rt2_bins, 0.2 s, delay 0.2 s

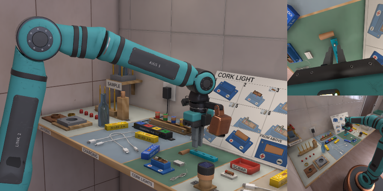R 522 -469 43, 0 0 -100, 91 -42 0, 14. Camera -697 -794 491, 89 39 -22, 40 -91 1

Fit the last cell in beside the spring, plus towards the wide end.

0 128 128 123 127 128 129 223
